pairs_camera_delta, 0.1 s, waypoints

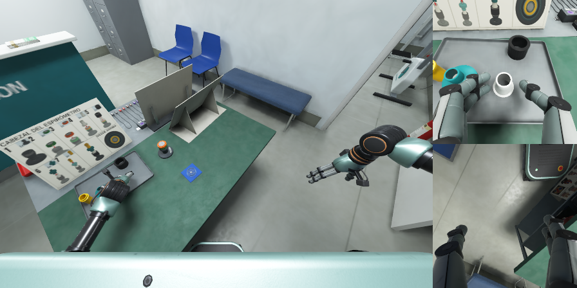R 447 134 586, 0 62 79, -100 0 0, 126, tips 0 -75 146, 12 74 147, -12 74 147. L -473 173 730, -49 1 87, 73 -54 42, 49, tips 0 33 145, 12 -32 147, -12 -32 147. Base. Head 0 52. Camera 749, 0 -61 -79

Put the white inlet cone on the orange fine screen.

R: position x=+0 y=+0 z=+0 rotation rx=+0.1 ry=+0.0 rz=+0.0 | L: position x=-5 y=+4 z=+13 rotation rx=-0.1 ry=+0.1 rz=+0.5 grip=-2 thumb thumb_x=+0 thumb_y=-1 thumb_z=+0 index index_x=+0 index_y=+1 index_z=+0 middle middle_x=+0 middle_y=+1 middle_z=+0 | base forward=+0 left=+0 turn_left=+0.0
